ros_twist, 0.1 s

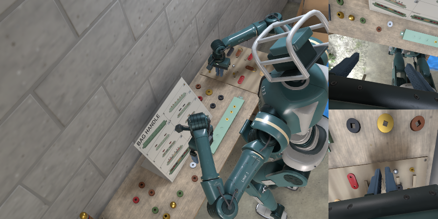R 471 -204 56, 0 1 -100, 100 10 0, 10. L 250 344 293, 0 0 -100, 0 -100 0, 110. Base. Camera -143 828 1493, 44 -39 -81, -83 -53 -19

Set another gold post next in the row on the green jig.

right_twist: {linear: {x: 0.137, y: -0.193, z: 0.000}, angular: {x: -0.02, y: -0.01, z: 0.09}}
right_gripper: {position: 0.010}
left_twist: {linear: {x: 0.000, y: 0.000, z: 0.000}, angular: {x: 0.00, y: 0.00, z: 0.00}}
left_gripper: {position: 0.110}
cmd_vel: {linear: {x: 0.000, y: 0.000}, angular: {z: 0.00}}
